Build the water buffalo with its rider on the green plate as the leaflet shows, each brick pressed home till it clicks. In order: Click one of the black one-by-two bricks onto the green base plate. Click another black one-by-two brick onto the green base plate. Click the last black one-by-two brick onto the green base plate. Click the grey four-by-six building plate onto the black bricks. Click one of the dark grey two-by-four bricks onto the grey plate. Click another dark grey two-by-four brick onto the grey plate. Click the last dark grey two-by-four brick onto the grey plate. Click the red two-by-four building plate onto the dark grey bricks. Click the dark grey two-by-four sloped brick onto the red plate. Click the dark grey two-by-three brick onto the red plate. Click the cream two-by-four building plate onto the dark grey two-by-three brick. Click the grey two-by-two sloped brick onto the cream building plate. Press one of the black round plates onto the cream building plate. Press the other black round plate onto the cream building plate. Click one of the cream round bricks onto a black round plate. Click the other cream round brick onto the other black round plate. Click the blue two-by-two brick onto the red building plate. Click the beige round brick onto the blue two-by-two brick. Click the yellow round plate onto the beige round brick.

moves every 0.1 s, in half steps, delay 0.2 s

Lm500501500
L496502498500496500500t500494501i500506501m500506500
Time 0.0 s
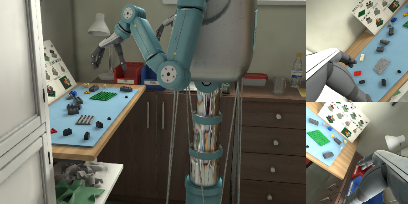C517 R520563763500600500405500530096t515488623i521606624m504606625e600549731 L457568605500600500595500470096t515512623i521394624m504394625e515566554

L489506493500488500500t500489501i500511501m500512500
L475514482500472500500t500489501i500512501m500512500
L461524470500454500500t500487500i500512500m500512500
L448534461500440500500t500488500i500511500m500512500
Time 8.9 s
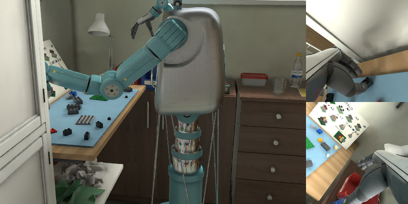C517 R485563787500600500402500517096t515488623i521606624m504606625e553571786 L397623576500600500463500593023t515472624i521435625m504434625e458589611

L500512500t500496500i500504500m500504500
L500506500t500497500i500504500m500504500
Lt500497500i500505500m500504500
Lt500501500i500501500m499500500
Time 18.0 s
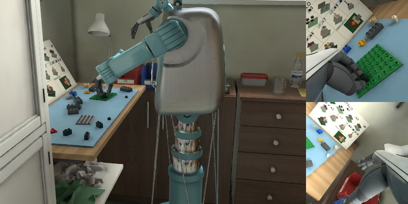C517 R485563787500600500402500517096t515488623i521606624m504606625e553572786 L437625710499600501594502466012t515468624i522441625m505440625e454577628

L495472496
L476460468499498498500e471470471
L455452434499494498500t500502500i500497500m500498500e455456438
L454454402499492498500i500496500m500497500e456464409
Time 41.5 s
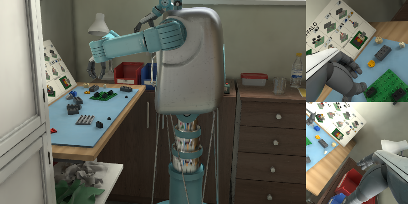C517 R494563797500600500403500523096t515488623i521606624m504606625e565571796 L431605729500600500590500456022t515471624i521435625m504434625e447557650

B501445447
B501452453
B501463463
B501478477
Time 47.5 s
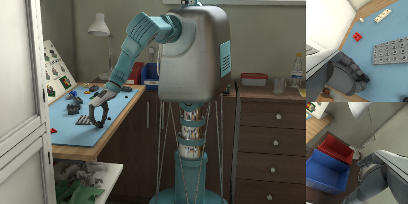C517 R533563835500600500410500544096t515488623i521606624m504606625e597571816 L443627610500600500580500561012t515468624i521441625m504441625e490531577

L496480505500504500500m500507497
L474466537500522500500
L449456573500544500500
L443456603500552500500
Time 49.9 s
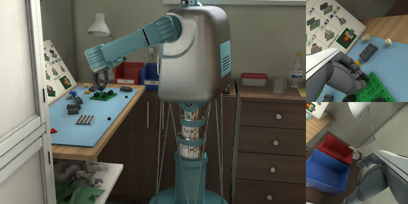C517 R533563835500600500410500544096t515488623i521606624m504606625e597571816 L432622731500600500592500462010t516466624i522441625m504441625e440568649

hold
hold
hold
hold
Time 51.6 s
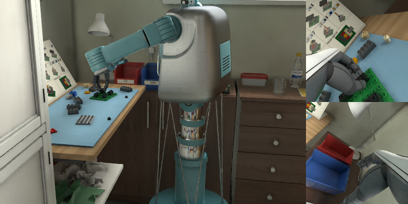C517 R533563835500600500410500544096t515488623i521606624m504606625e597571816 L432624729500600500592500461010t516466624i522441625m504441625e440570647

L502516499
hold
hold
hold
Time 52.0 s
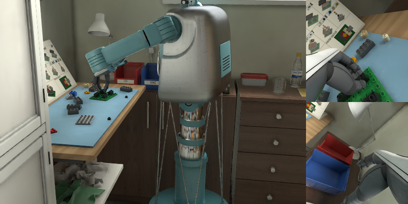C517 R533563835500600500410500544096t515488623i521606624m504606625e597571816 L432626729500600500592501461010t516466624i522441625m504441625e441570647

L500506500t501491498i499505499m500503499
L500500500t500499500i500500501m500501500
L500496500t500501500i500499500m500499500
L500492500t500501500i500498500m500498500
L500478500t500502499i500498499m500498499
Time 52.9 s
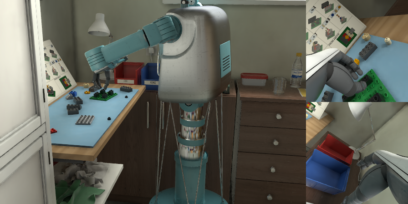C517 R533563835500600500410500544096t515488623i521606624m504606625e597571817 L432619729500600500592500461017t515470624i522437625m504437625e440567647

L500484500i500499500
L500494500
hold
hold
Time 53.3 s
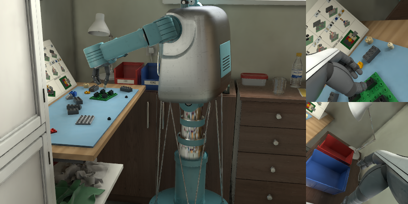C517 R533563835500600500410500544096t515488623i521606624m504606625e597571817 L432615729500600500592500461020t515471624i522436625m504436625e438565648

Li500499500
Lt499505501i499493501m500503498
Lt500517503i498480503m501515486
Lt500531501i496469501m501521469
Lt501535498i495468497m502517456
Lt500526496i495478495m501507468
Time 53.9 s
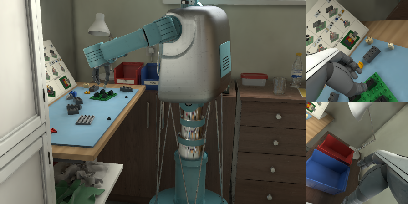C517 R533563835500600500410500544096t515488623i521606624m504606625e597571817 L432615729500600500592500461031t515481626i520423628m505445617e438565648

Li497488497
Lm500500495
Lm500499495
L501498497t500493501i500503501
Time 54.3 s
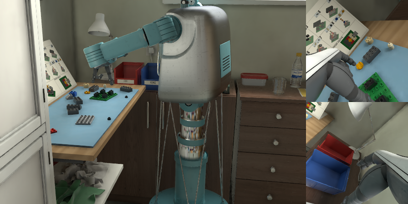C517 R533563835500600500410500544096t515488623i521606624m504606625e597571817 L432615729500600500592500461070t515511623i515394624m506457579e438565648

L501498486500498500500t500487501i500507501
L498498466500496500500t500485500i500511501
L495500435500494500500t500487494i500511500
L493500404500492500500t500488487
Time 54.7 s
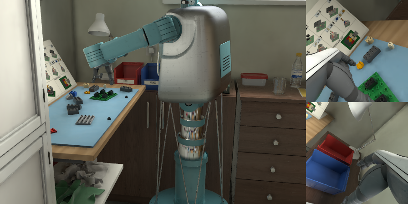C517 R533563836500600500410500544096t515488623i521606624m504606625e597571817 L432614727500600500592500462059t515503624i515402626m506456574e439565645

L492500380500488500500t500491486i500507491e519480385
L492502369500488500500t500498495i500510485e532470375
L494504363500488500500t500497496i500506492
L493504361497488499500t499499498i500502495
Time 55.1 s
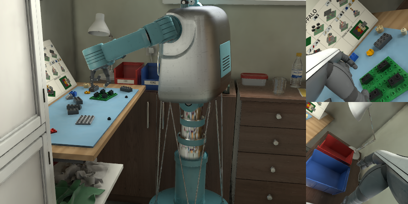C517 R533563835500600500410500544096t515488623i521606624m504606625e597572816 L431614706500600501595501468037t515488612i515414622m506456574e443561622

L491504363497486499500t498498497i500501496
L491508363499486498500t500500499i500501496
L493510361500486500500i500501497
L493512361500488500500t501500500i500500499
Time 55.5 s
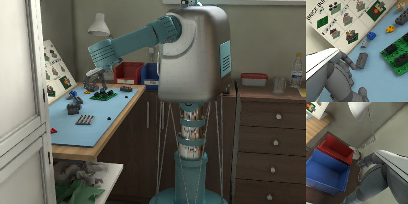C517 R533563835500600500410500544096t515488623i521606624m504606625e597572816 L429615677500600500597500477033t514486609i515420612m506456574e458552596

L491518363500488500500
L490524365500488500500
L493530378499488498500e568456470
L495536395499490498500
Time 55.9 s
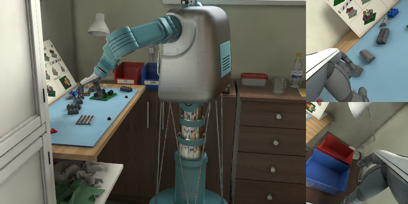C517 R533563835500600500410500544096t515488623i521606624m504606625e597572816 L427618648499600500599501486033t515486610i515420610m506456574e477538581

L495534430500494500500
L499530463500496500500
L499520487
L500512496
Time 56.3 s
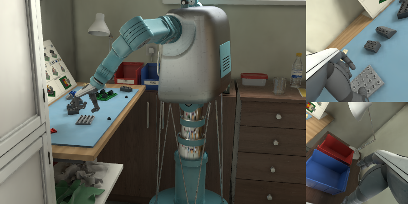C517 R533563835500600500410500544096t515488623i521606624m504606625e597572817 L426625630500600500600500492033t515486609i515420610m506456574e484534579

L500506500
hold
hold
hold
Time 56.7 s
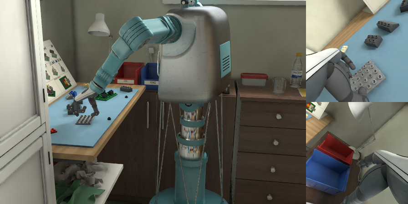C517 R533563835500600500410500544096t515488623i521606624m504606625e597572817 L426628629500600500600500492033t515486609i515420610m506456574e483534579

L502506499
L503512501
L503518501
L500518500
L500512500
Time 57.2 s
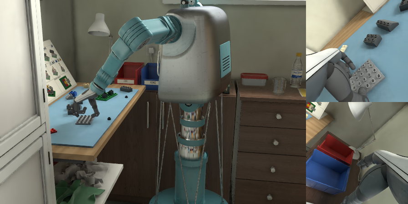C517 R533563835500600500410500544096t515488623i521606624m504606625e597572817 L426629629500600500600500492033t515486609i515420610m506456574e482535579

L500506500t501498498i501502498
Lt501495497i501505498
L500508500
Lt501498499i500499500
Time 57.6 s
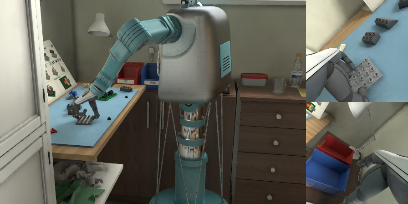C517 R533563835500600500410500544096t515488623i521606624m504606625e597572817 L426631629500600500600500492031t515485608i516421609m506456574e481536580

Lt500499500i500502500
L500504500t500497500i500505499m500500497
Lt500495500i501506499
L500502500m500500497
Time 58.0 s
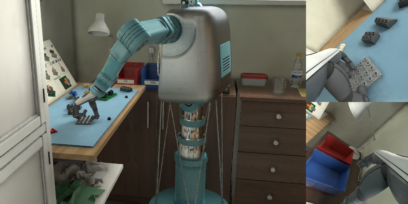C517 R533563835500600500410500544096t515488623i521606624m504606625e597572817 L426632629500600500600500492030t516484607i516422608m506456574e481536580

L500488500m500500497
L501472506m500500497
L503454536498504501500
L507444573498508501500m500500497
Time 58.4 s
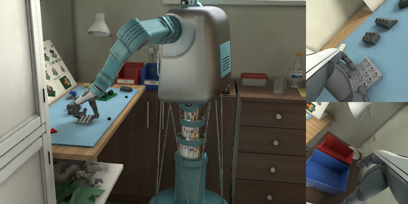C517 R533563835500600500410500544096t515488623i521606624m504606625e597572817 L426629629500600500600500492030t515484608i516422608m506456569e482535579

L509448602500510500500
L510460620500512500500m500500497
L510472628500514500500
L511480629500514500500m500500497
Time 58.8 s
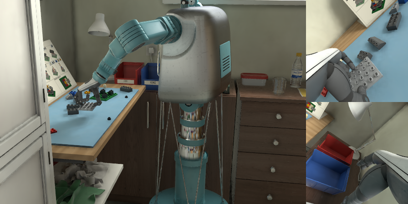C517 R533563835500600500410500544096t515488623i521606624m504606625e597572817 L428619648499600500599500486030t515484608i516422608m506456566e476539582

L511486629500514500500e406560576
L512490631500514500500
L510496632500514500500m500499499
L512502631502514499500
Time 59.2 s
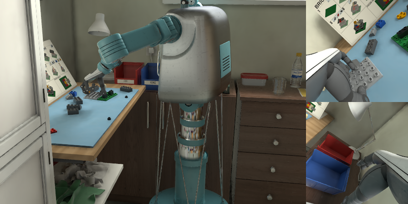C517 R533563835500600500410500544096t515488623i521606624m504606625e597571817 L431615676499600499597500475030t515484608i516422608m506456564e456552597

L512506631502514499500
L513512628500514500500e450540622
L512518619501514502500e464532613
L510524601501512502500e480528597
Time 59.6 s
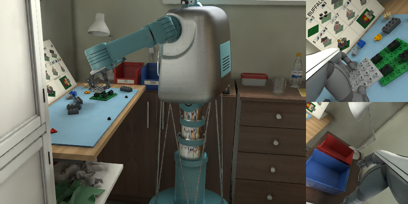C517 R533563835500600500410500544096t515488623i521606624m504606625e597571817 L433617703500600499594500466030t515484608i516422608m506455563e443563622

L507524569
L503522540502504499500
L500516516
L500510504
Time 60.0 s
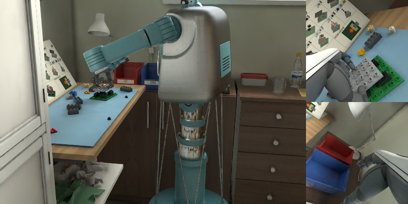C517 R533563836500600500410500544096t515488623i521606624m504606625e597572817 L435621719500600499592500461030t515484608i516422608m506455563e440568638

L503506501
hold
hold
hold
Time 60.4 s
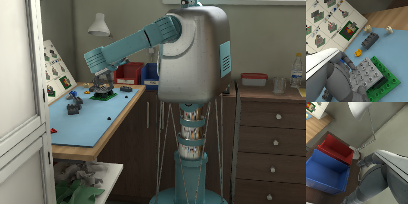C517 R533563835500600500410500544096t515488623i521606624m504606625e597572817 L435623720500600500592500460030t515484608i516422608m506455563e441569638

L500502500
L500506500
L500508500
L500508500
L501512497
L502518496
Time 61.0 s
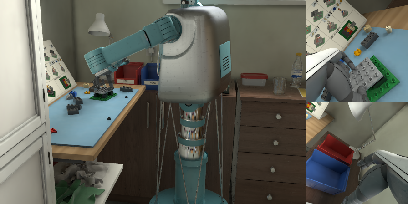C517 R533563835500600500410500544096t515488623i521606624m504606625e597572817 L435624720500600500592500460030t515484608i516422608m506455563e441569638

L504524495
L506530494
L506536491497500499500
L506540491
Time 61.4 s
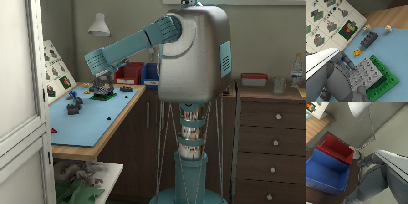C517 R533563835500600500410500544096t515488623i521606624m504606625e597572817 L435625720499600501592501460030t515484607i516422607m506455563e442570637

L506540491
hold
hold
L501524495
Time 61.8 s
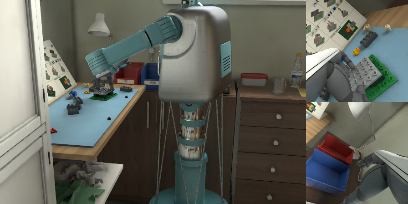C517 R533563835500600500410500544096t515488623i521606624m504606625e597572817 L436625719499600501592502460029t515482606i516420607m506455563e442571638

L498512497t501497501i501506500
L499508498t500499500i500502500
L499504498t500500499i500499501e498494501
L499498498t499500500i499497503
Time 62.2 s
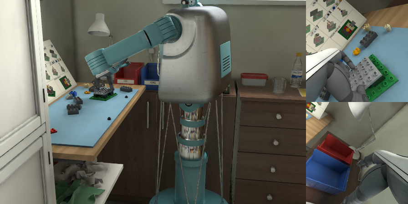C517 R533564835500600500410500544096t515488623i521606624m504606625e597572817 L435625720500600500592500460030t515483607i516421607m506455563e442570638

L497490499t499502500i499497504
L498484501t499503502i499496505
L498482501t499503503i500497504
L500488500t500503504i500500501m500501505
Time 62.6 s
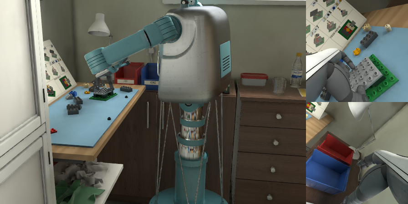C517 R533563835500600500410500544096t515488623i521606624m504606625e597572817 L435624719500600500592500460032t515484607i515418610m506455563e441569638

Li500502500m500502507
Lt501502502m500502508
Lm500500506
L501500502t501500499i500502499m500499505
